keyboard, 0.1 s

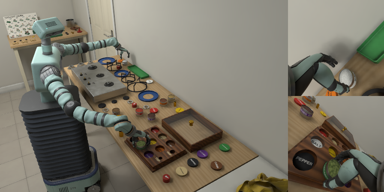R -53 923 1036, 0 100 0, 97 0 25, 62, tips 13 2 105, 21 77 105, 5 76 105. L -222 893 2253, 0 100 0, -87 0 -49, 64, tips 13 -1 104, 20 -78 105, 5 -78 105. Base. Camera 969, -2 51 86, 100 4 0

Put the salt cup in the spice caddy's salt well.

R> r6 q1 L> a1 f8
